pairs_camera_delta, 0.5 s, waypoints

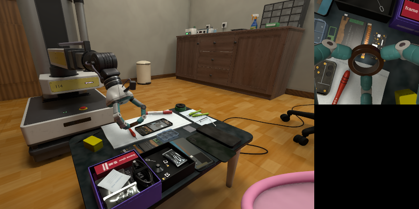R -86 77 512, 41 91 -8, -88 37 -30, 43, tips 0 -31 133, 26 14 132, -25 14 132. Camera 599, 0 -94 -35

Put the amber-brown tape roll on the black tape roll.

position x=+70 y=-43 z=+106 rotation rx=-9.9 ry=-27.9 rz=-4.3 grip=-15 thumb thumb_x=+0 thumb_y=+3 thumb_z=-2 index index_x=-4 index_y=-3 index_z=-1 middle middle_x=+4 middle_y=-2 middle_z=-2
